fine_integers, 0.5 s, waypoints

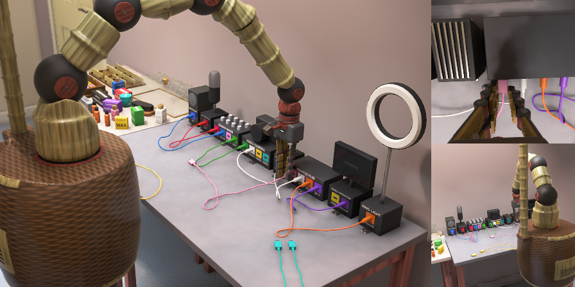R 682 -155 856, 0 0 -100, -6 -100 0, 17. Base. Camera -467 -1245 1697, 56 71 -43, 78 -62 0
68152,-15493,85646,-31394,895,54,1712,0,0,0

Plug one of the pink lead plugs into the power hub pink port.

69155,-15528,85923,-31422,897,-222,26,13,-2,-5
